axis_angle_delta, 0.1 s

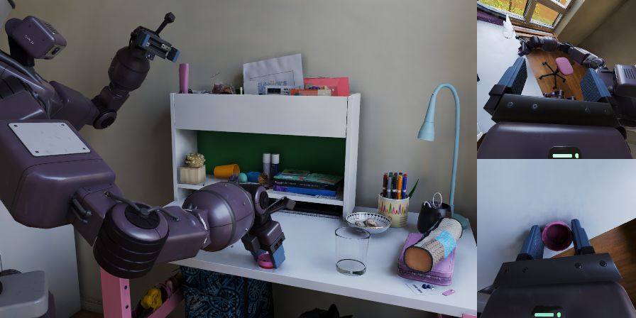R 740 -293 702, 37 15 -92, 40 -92 1, 49. L 602 171 1208, 8 -98 -21, -89 -16 42, 94. Camera 296 -1172 1152, 38 90 -21, 92 -39 -1

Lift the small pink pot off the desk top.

right position: 0.0 0.0 0.0; rotation: 0.68 -0.69 -0.23 0.1; gripper: 4.4
